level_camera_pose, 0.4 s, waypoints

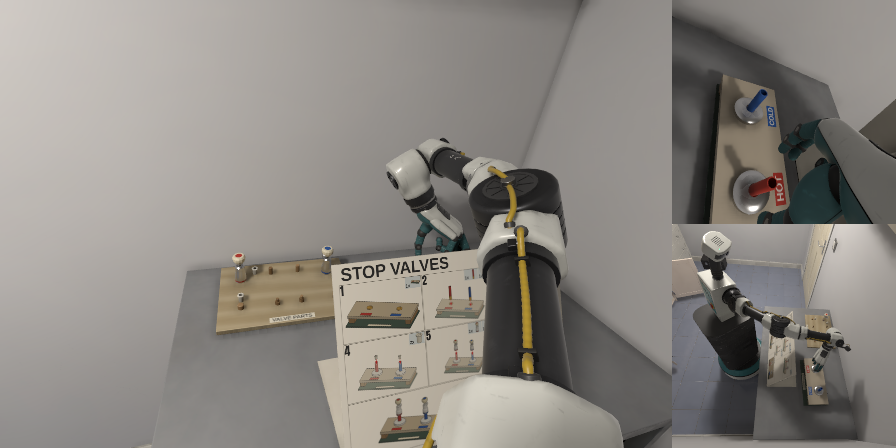R 267 418 632, -1 100 0, 97 0 -25, 67, tips 15 6 124, 24 88 125, 6 88 126, -10 41 64, -21 39 58. Base. Head -55 26. Camera 1406, 3 48 87, 100 -7 0
R567604408499600500597500475067t500500500i500500500m500500500r500500500l500500500 B500500500 E500500

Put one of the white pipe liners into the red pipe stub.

R567603408500600501597500475067r500499502l500500502 E502500
